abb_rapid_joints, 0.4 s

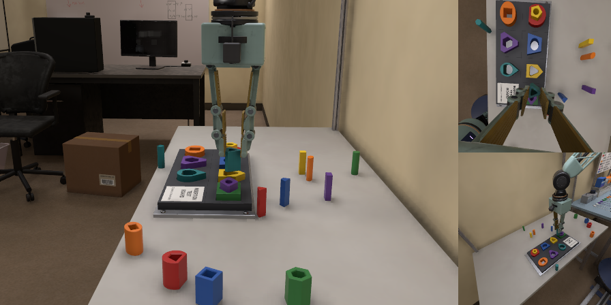R joints -14 29 104 -1 47 -38, 735 176 120, -1 -1 -100, 80 -61 0, 30. Torso joints 30. Base. Camera 246 -591 378, 51 81 -29, 85 -53 1
MoveAbsJ [-14.3,29.5,104.2,-0.9,46.8,-37.8], vmax, fine, tool0;
g_MoveTo 30.4;
Set_torso [30.0];
Set_base [0.0,0.0,0.0];

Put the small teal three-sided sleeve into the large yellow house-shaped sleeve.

MoveAbsJ [-16.8,32.2,100.3,0.1,47.3,-40.2], vmax, fine, tool0;
g_MoveTo 20.2;
